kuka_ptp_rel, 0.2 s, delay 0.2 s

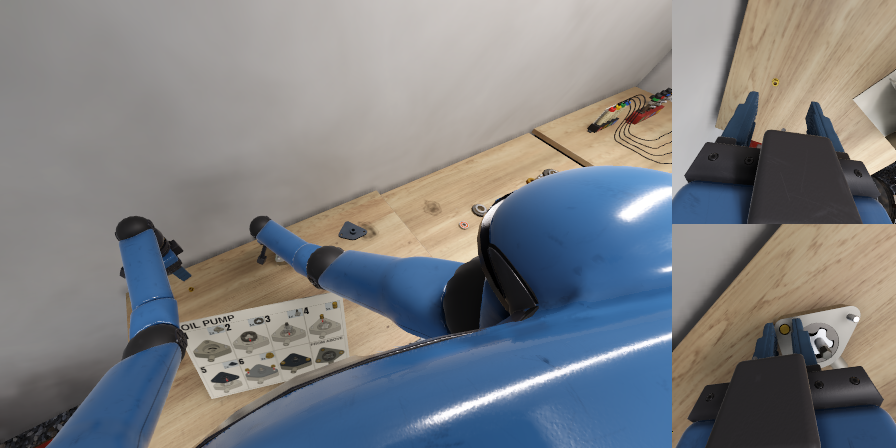R joints -19 38 34 -16 -62 58, 649 -75 48, 25 -17 -95, -54 -84 0, 22. L joints 3 35 61 0 -96 -76, 640 246 158, 0 0 -100, -96 -29 0, 62. Torso joints 845. Base. Head -28 55. Camera 94 -34 910, 51 -27 -82, -47 -88 0

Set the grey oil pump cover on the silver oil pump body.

R: PTP_REL {A1 0.06, A2 -1.79, A3 6.87, A4 0.57, A5 -4.89, A6 -1.51}
